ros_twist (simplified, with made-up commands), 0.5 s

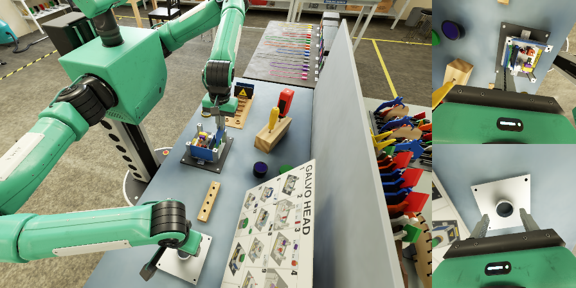R 516 -484 48, 0 1 -100, -100 0 0, 70. L 496 -91 164, 1 0 -100, -100 0 -1, 2. Base. Camera 669 -586 666, -24 61 -75, 94 33 -3

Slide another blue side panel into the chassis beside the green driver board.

right_twist: {linear: {x: 0.000, y: 0.000, z: 0.000}, angular: {x: 0.00, y: 0.00, z: 0.00}}
right_gripper: {position: 0.070}
left_twist: {linear: {x: 0.002, y: -0.002, z: -0.020}, angular: {x: 0.00, y: 0.00, z: 0.00}}
left_gripper: {position: 0.000}
cmd_vel: {linear: {x: 0.000, y: 0.000}, angular: {z: 0.000}}
